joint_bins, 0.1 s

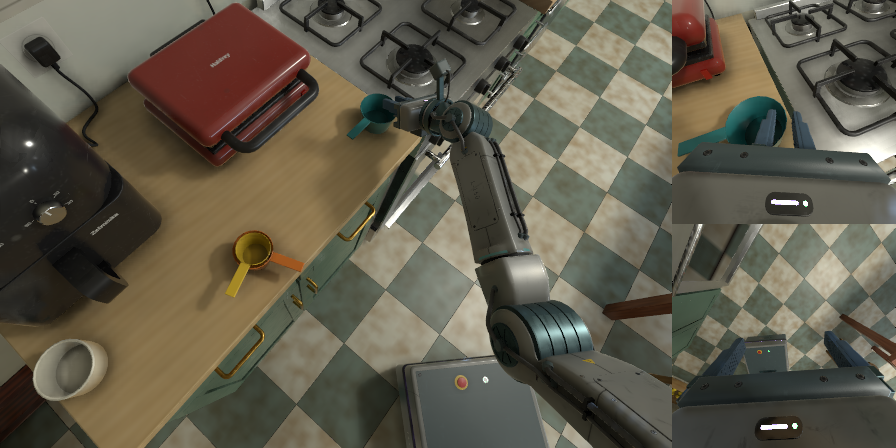R joints 48 0 68 0 -116 0, 725 -240 174, 0 0 -100, 0 -100 0, 110. L joints 34 3 58 -29 -43 -152, 831 354 46, 74 38 -56, 35 -92 -15, 22. Torso joints 916. Camera 325 568 636, 36 -9 -93, -9 -99 7

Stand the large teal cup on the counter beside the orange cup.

128 128 128 128 128 128 255 128 128 128 128 128 128 40 128
